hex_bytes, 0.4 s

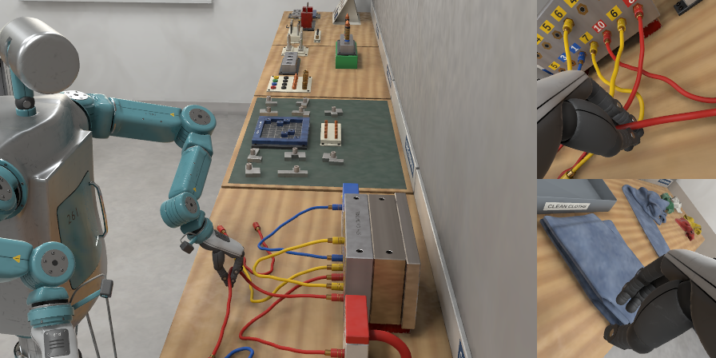R -291 743 843, 0 100 0, 26 0 -97, 27, tips 15 26 124, 21 68 125, 4 68 125. L -95 902 1479, 0 100 0, -97 0 -26, 0, tips 14 -46 123, 22 -49 125, 4 -43 124. Base. Camera 981, 0 40 92, 100 0 0

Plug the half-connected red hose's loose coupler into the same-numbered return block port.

800800800800800800B6E8008008008008008008008008007F089C8E77FF7FE8E7FFF800800800800800800800800800800800800
